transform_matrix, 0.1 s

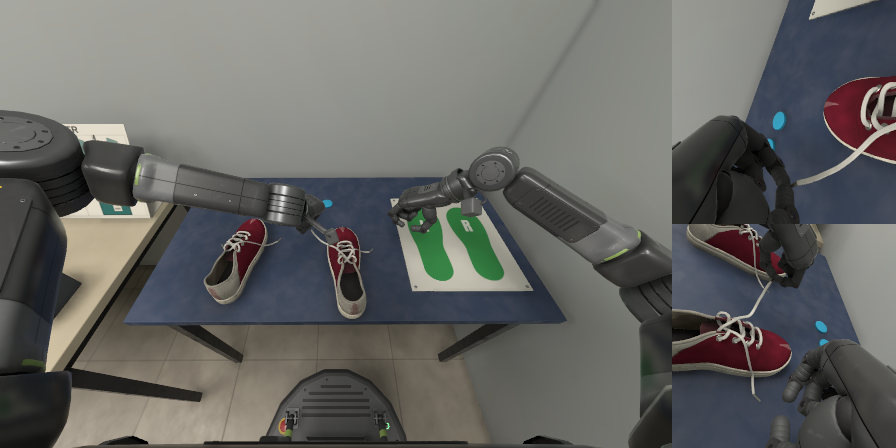R 459 -179 168, -8 4 -100, 47 88 -1, 5, tips 18 32 107, 18 61 108, 6 43 74, -10 40 66, -21 39 59. L 502 78 125, 14 26 -95, -86 51 1, 0, tips 17 -40 107, 19 -51 109, 7 -45 64, -10 -42 57, -22 -41 52. Base. Head 0 46. Camera 101 -2 601, 65 0 -76, 0 -100 0
right matrix: -0.878 0.471 -0.079 0.459 0.470 0.882 0.036 -0.179 0.086 -0.006 -0.996 0.168; gripper: 0.005; thumb: 0.018 0.032 0.107; index: 0.018 0.061 0.108; middle: 0.006 0.043 0.074; ring: -0.010 0.040 0.066; little: -0.021 0.039 0.059
left matrix: -0.487 -0.862 0.143 0.502 -0.821 0.507 0.261 0.078 -0.298 0.010 -0.955 0.125; gripper: 0.000; thumb: 0.017 -0.040 0.107; index: 0.019 -0.051 0.109; middle: 0.007 -0.045 0.064; ring: -0.010 -0.042 0.057; little: -0.022 -0.041 0.052
base: 0.000 0.000 0.000
head: -0.001 0.800

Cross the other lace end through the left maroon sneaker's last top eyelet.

right matrix: -0.878 0.472 -0.079 0.459 0.470 0.882 0.036 -0.178 0.086 -0.006 -0.996 0.168; index: 0.018 0.061 0.107; little: -0.021 0.039 0.060
left matrix: -0.508 -0.859 0.072 0.507 -0.850 0.513 0.120 0.074 -0.140 0.000 -0.990 0.075; thumb: 0.018 -0.045 0.105; index: 0.019 -0.047 0.106; ring: -0.010 -0.042 0.058; little: -0.021 -0.041 0.053
